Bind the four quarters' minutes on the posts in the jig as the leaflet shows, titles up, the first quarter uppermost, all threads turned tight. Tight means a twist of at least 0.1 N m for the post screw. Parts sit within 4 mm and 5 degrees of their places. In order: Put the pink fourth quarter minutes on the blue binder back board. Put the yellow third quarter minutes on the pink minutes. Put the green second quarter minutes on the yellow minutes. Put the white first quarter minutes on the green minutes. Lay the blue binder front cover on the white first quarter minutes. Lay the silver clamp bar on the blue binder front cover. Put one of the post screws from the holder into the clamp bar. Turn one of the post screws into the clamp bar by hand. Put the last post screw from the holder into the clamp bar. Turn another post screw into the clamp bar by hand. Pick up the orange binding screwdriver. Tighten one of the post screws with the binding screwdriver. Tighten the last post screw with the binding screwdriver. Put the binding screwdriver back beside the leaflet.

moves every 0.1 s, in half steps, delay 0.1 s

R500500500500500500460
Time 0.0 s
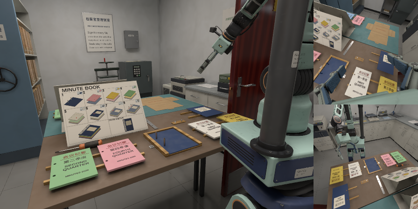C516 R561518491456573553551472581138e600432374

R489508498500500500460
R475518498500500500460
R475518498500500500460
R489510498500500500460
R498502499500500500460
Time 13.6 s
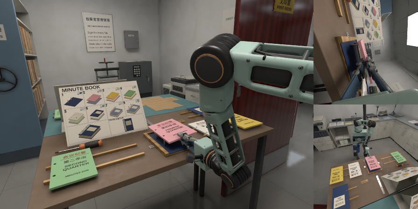C516 R524588427456499590491401495007e531506346

R502504500
R504502501
R505502503
hold
R503500503
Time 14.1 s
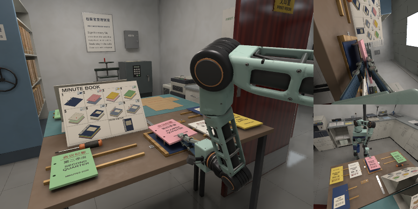C516 R525589427456498590492401494007e532507347

R501500504
R497498503
hold
R498502500
R500504498502500501500
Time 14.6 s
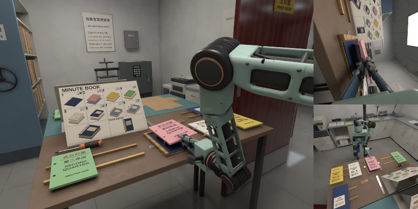C516 R525589428456499590491401495007e532507347

R500504498
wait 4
R500500498
hold
hold
hold
R500506498497500503500
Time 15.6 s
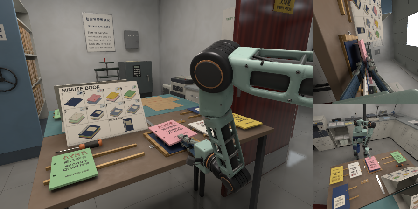C516 R525590427456498590491401494007e532508347

R500512498493500506500
R500516500493500506500
R500516502493500504500
R500516502491500506500
R500512500491500506515
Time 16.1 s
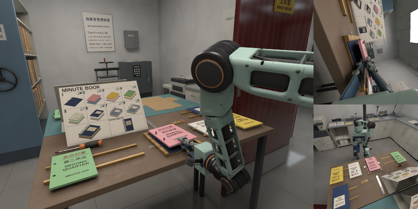C516 R524593427456502590495400500007e533508348

R502504500490500500500
R501494498486500495500e499460488
R501496498481500490500
R503498497481500490500
R505498495479500490500
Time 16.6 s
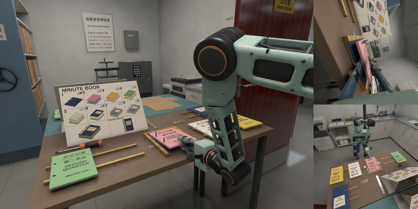C516 R525593427457514589493401513022e534500347

R507496494477500489500
R512496489476500487500
R517496484476500487500
R521496477481500490500
R525496474486500495500
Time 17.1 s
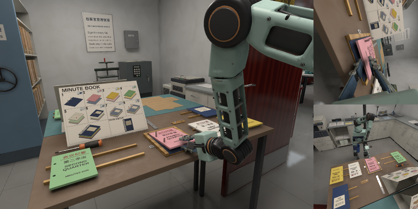C516 R527593425459537584483407533023e538484344

R530488468493500497500e509472488
R529480466
R517486477
hold
R500500502
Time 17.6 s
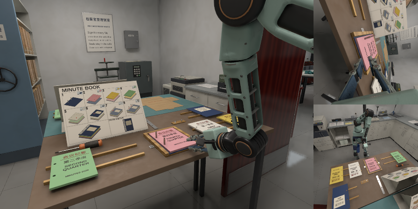C516 R534590417460543581481410539022e541476341

hold
hold
hold
R538490524498500499528
R576482546e546484537
R598484557496500499500e554490545
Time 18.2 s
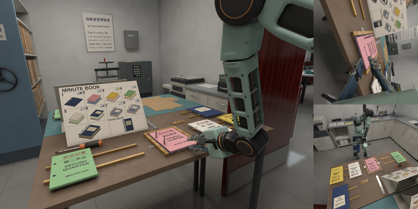C516 R537589419461544581480410539024e544475342

R595490556e556498546
R593494554498500499500e558502546
R595498556498500499500e558506546
R596498558498500499500e555510543
R593498556496500499500e554512539
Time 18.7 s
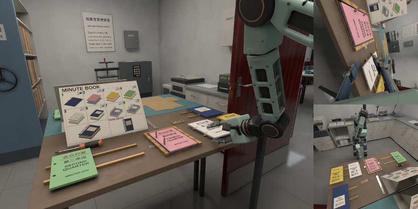C516 R565586435461547579479412542050e562476357

R593498554e556512536
R595498556498502499500e558516536
R593498554498502499500e555516532
R597498555497500497500e556520530
R595498556498500499500e556524528
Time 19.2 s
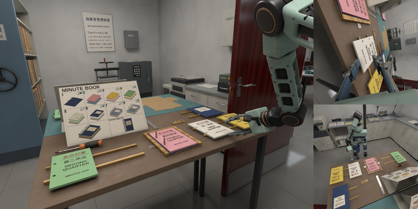C516 R589586449462549578478413544050e575479365

R595498556498502499500e558526528
R593498556498502499500e557528526
R593500556498500499500e559534523
R595502556498500499500e561540523
R592504552498502499500e560544521
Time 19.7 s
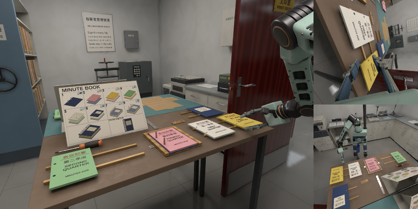C516 R614586464462552577477415547050e591487373

R576510546498502499500
R562512537
R534508521
R510502506
hold
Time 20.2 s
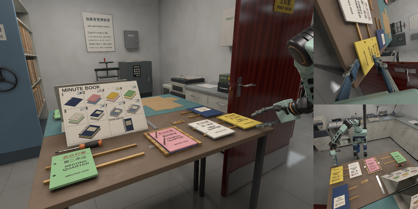C516 R633588475463554575476416549050e605498377

hold
R497516505500500498500
R494532510
R495534514
R495524514
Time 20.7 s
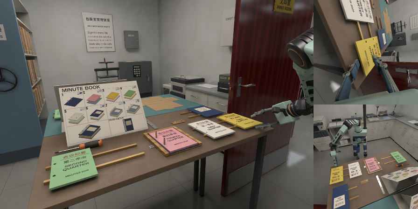C516 R633591476463554575475416549050e605500377

R493512514
R491506514
R493496512
R496490507
R497488505
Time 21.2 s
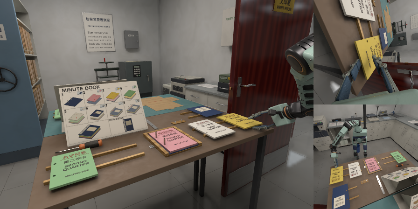C516 R631594480463554575476416549050e605503378

R497488503502502501500
R499488502507500504500
R500490500512500506500e507508503
R502496500516500508500
R500498500519500510500
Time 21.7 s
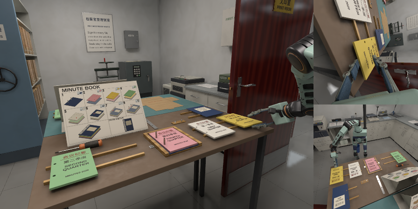C516 R631591480462550578478413545051e606503378

R502498500519500510500
R501498498521500510500
R500500498521500510500
R501500498521500510500
R501500498521500510500
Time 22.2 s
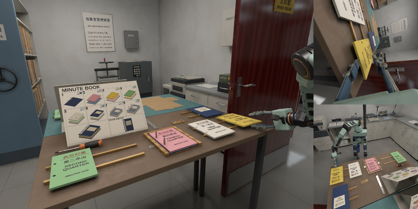C516 R631591480459531586486405528051e611508378

R501500498519500510500
R500500500517500510500
R499500502516500508500
R497502507512500506500
R494502512507500503500
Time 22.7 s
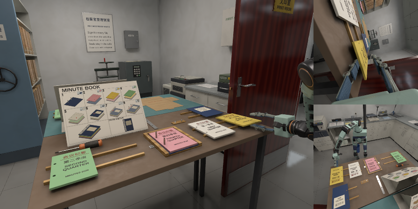C516 R631591480457512589495401511051e617516378

R492500516
R490500519
R488500519
R490500519500500500460
R493502512500500500460
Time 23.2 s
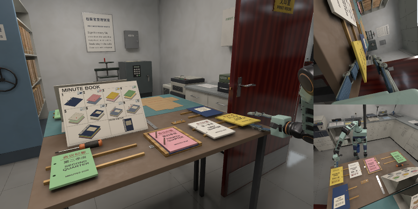C516 R629591484457509590496400508051e618520378

R499504504500500500460e492510502
R500504500500500500460e495510503
R500504500500500500467
hold
hold
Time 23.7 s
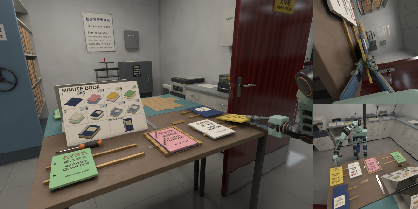C516 R628592486456509589496400508009e617522379

hold
hold
hold
R464494478504500499500
R426488458
